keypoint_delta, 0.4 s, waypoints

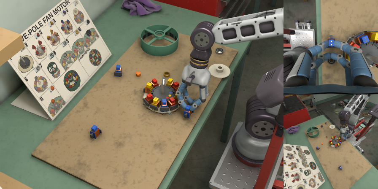R 157 940 924, -11 97 -23, -90 0 44, 9, tips 19 -10 147, 18 14 146, -18 5 143, -18 -7 144. Base. Camera 1005, -1 70 72, 100 1 0

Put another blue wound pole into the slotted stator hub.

R495450566503500503517500490t500511495i500484493m500493497r500507497 B500501500
